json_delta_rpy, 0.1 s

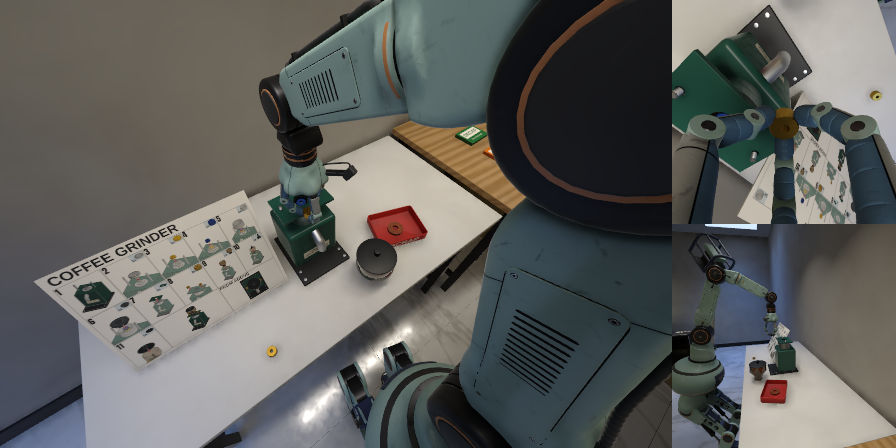R 399 107 1023, 0 0 -100, -59 80 0, 19, tips 0 -17 146, 16 9 146, -15 9 146. Base. Head -22 53. Camera 44 182 1453, 55 -22 -80, -37 -93 0

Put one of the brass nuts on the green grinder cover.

{"arm": {"position": {"x": 19.9, "y": -12.6, "z": 5.6}, "rotation": {"roll": -0.1, "pitch": 0.0, "yaw": 8.2}, "grip": 0.03}}
